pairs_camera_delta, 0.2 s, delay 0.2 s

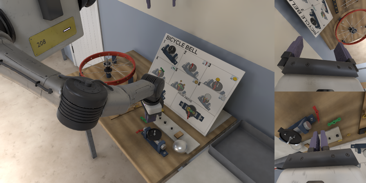R 55 109 877, 1 76 65, -31 -61 72, 8. L 102 -371 895, 11 84 54, -98 2 17, 94. Base. Camera 1539, -1 -76 -65

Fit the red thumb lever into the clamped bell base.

R: position x=-30 y=+28 z=+9 rotation rx=+0.0 ry=+0.0 rz=+0.1 grip=+1 | L: position x=+0 y=+0 z=+0 | base forward=+0 left=+0 turn_left=+0.0
